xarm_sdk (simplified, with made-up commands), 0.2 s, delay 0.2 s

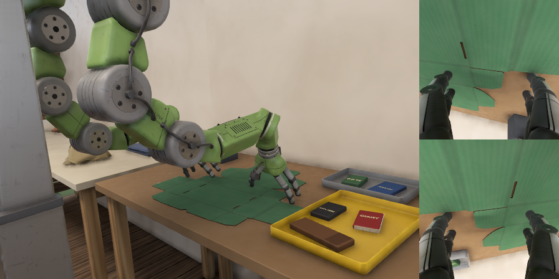R 571 -163 35, 41 18 -89, -4 98 18, 126, tips 19 -74 146, 18 74 147, -18 74 147, -18 -74 147. L 571 166 35, 41 -19 -89, 4 98 -19, 126, tips 19 75 146, 18 -74 147, -18 -74 147, -18 74 147. Base. Camera -270 -733 406, 69 69 -20, 70 -71 -7
right.set_servo_cartesian([571.0, -162.9, 35.0, 168.3, 24.3, 177.4])
right.set_gripper_position(850)
right.move_thumb(19.0, -73.9, 146.4)
right.move_index(18.4, 73.9, 146.6)
right.move_middle(-18.4, 73.8, 146.7)
right.move_ring(-18.4, -73.8, 146.7)
left.set_servo_cartesian([571.1, 166.2, 34.9, -168.2, 24.2, -177.4])
left.set_gripper_position(850)
left.move_thumb(18.7, 74.8, 146.2)
left.move_index(18.4, -74.1, 146.5)
left.move_middle(-18.4, -74.1, 146.5)
left.move_ring(-18.4, 74.1, 146.5)
base.move(0.0, 0.0, 0.0)

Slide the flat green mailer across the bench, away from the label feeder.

right.set_servo_cartesian([573.1, -163.3, 32.0, 168.0, 24.1, 177.2])
right.move_thumb(19.5, -73.5, 146.4)
right.move_index(18.4, 73.6, 146.7)
right.move_middle(-18.4, 73.6, 146.7)
right.move_ring(-18.4, -73.6, 146.7)
left.set_servo_cartesian([573.1, 165.5, 32.2, -168.0, 24.0, -177.2])
left.move_thumb(18.8, 72.7, 147.4)
base.move(-14.5, 2.5, -0.3)
